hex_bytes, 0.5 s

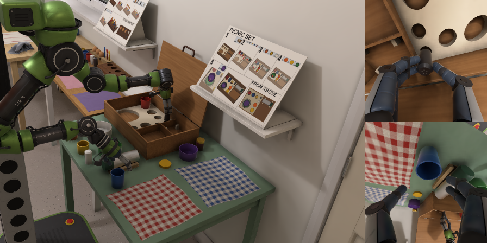R -177 916 1212, 28 89 36, -85 6 52, 80, tips 0 -49 145, 12 48 146, -12 48 147. L -1 930 1743, 16 99 3, -21 1 98, 23, tips 0 20 145, 12 -20 146, -12 -21 146. Base. Camera 1027, 4 49 87, 100 -9 0

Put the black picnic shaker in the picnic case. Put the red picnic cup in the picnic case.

8008008008008008005D78008008008008008008008008008247FC880800800800EF0800800800800800800800800800800800800
